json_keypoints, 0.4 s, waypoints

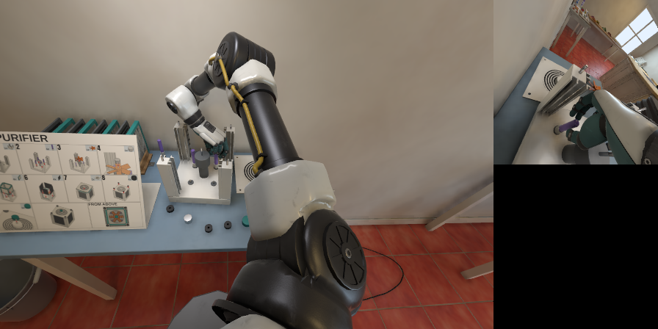R 384 -538 121, -3 2 -100, -97 -22 3, 23, tips 15 27 125, 24 65 125, 6 66 125, -10 41 61, -21 39 55. Base. Head -64 42. Camera 77 -81 610, 26 -66 -70, -89 -44 9
{"arm": {"points": [388.0, -540.6, 241.2, 405.1, -533.5, 120.7, 363.0, -543.1, 121.9], "thumb": [14.6, 27.3, 124.7], "index": [23.7, 65.3, 125.5], "middle": [6.5, 65.7, 125.4], "ring": [-9.8, 41.3, 61.1], "little": [-21.3, 39.2, 55.4]}, "base": [0.0, 0.0, 0.000], "head": [-1.115, 0.734]}

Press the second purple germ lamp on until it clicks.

{"arm": {"points": [388.0, -540.6, 249.2, 404.6, -533.6, 128.7, 363.5, -543.0, 129.9], "thumb": [14.8, 28.1, 124.0], "index": [23.7, 65.6, 125.5], "middle": [6.4, 66.1, 125.4], "ring": [-9.8, 40.3, 66.1], "little": [-21.5, 39.1, 58.3]}, "base": [-0.3, 0.4, 0.000], "head": [-1.113, 0.733]}
